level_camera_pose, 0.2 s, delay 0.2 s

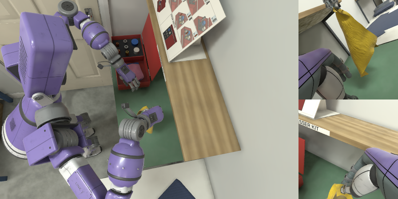R 84 771 240, -8 93 37, 94 -5 34, 0, tips 17 40 125, 21 52 126, 3 49 126, -13 47 121. L -9 931 428, 23 95 -21, -70 31 64, 40, tips 15 -20 125, 21 -74 125, 4 -74 125, -13 -75 122. Base. Camera 1113, 10 93 36, 99 -11 0
R521693310492593537594495534000t500500500i500500500m500500500r500500500 L498733357523595479430531564040t500500500i500500500m500500500r500500500 B500500500

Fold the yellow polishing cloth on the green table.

R521693310492593537594495533000t504542476i498475487m503486491 Lt500501500
